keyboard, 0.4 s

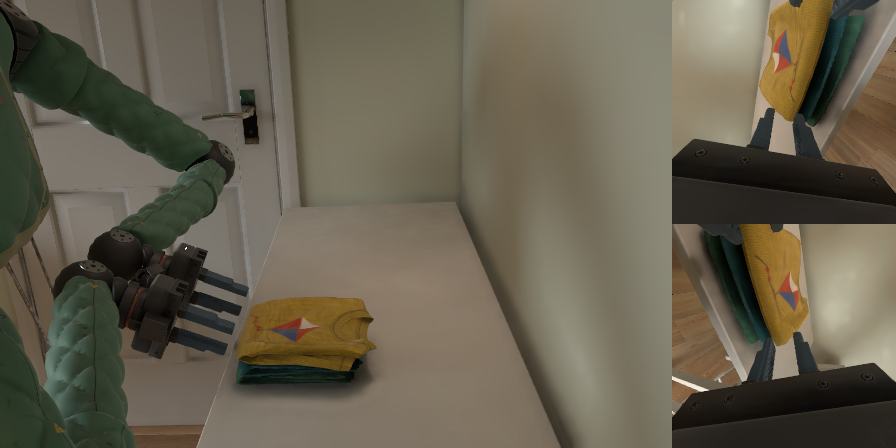R -194 474 846, 91 41 -1, 41 -91 -1, 27. L -189 474 968, 91 41 -1, -41 91 0, 27. Base. Camera 1314, -2 34 94, 100 5 0

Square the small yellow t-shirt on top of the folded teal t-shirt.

R> a3 r12 L> a4 r12
